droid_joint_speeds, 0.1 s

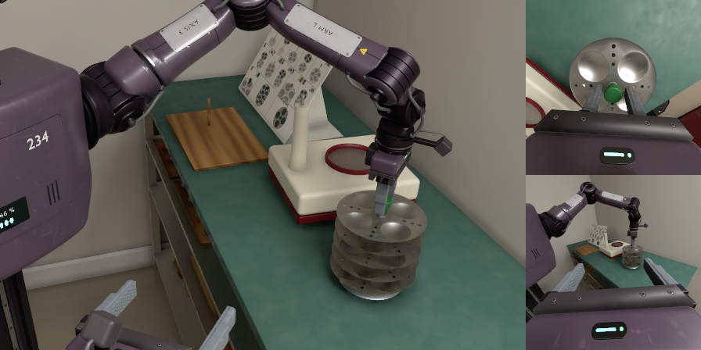R joints 61 48 -43 95 -61 54 -130, 472 -49 368, -26 96 -9, 96 27 2, 110. L joints -32 127 9 80 -65 35 -71, 471 536 195, 0 0 -100, 13 -99 0, 42. Torso joints 706. Base. Camera 814 -402 837, -47 71 -52, 82 58 4

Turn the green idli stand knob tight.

[0.00, 0.00, 0.00, 0.00, 0.00, 0.00, 0.00, 0.00, -0.13, -0.16, 0.34, -0.09, -0.28, -0.17, 1.82, 0.62, 0.000, 0.000, 0.000, 0.00]
